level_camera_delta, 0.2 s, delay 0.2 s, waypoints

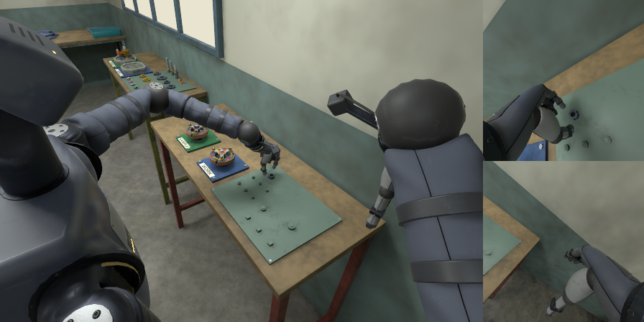R 248 316 304, 0 100 0, 83 0 56, 96, tips 15 -12 123, 21 106 124, 4 106 125, -13 107 122, -28 104 102. L 106 628 797, 0 100 0, -72 0 -69, 23, tips 14 -20 124, 15 -74 126, 6 -44 74, -10 -40 66, -21 -39 60. Base. Camera 672, 0 60 80, 100 0 0

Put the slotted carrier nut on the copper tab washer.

R500500500500499500500t500500500 L501501500500500501534t500524500i504476500m497477541r500500500l500500500 B500500500
